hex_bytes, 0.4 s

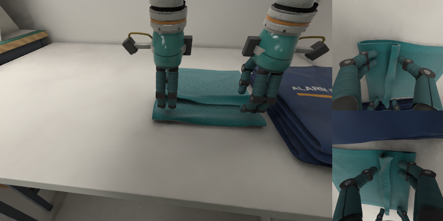R 186 200 285, 0 99 12, -10 12 -99, 45, tips 0 -32 146, 12 31 146, -12 31 146. L 6 201 300, 2 99 11, 9 -11 99, 45, tips 0 32 146, 12 -30 147, -12 -31 147. Base. Head 6 40. Camera 1039, 0 64 76, 100 0 0

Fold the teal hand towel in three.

7F071B83196E7F77F7A308008008008008008008008008007FB90681E6827EF802A3B800800800800800800800800800800800800800800
